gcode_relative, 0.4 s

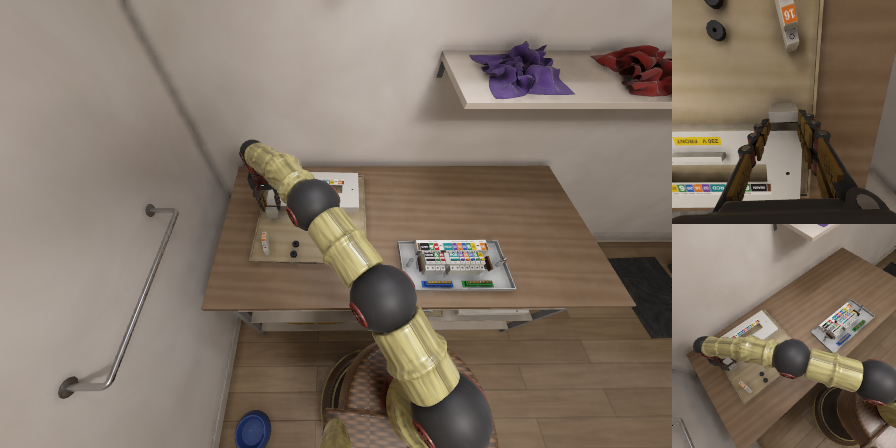R 673 519 900, 0 0 -100, -9 100 0, 43. Base. Camera 50 205 1758, 54 4 -84, 8 -100 0

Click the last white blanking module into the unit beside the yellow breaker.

G91 G1 X-3.6 Y-15.5 Z20.1 A-0.1 B0.1 C-2.0 S33.0
